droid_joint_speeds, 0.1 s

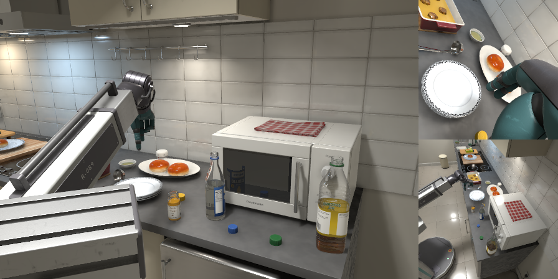R joints 31 111 85 15 -77 -23, 613 -267 269, 0 0 -100, 99 -11 0, 82, tips 15 1 123, 24 98 121, 6 98 124, -9 31 77, -18 32 70. Torso joints 672. Camera -474 -201 565, 93 -26 -27, -28 -96 -2

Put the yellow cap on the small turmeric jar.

[0.10, -0.36, 0.088, -0.11, 0.40, 0.11, 0.13, 0.000, 0.015, 0.001, 0.000, -0.017, 0.006, 0.000, -0.013, 0.002, 0.000, 0.000, 0.000, 0.000, 0.000, 0.000, 0.000]
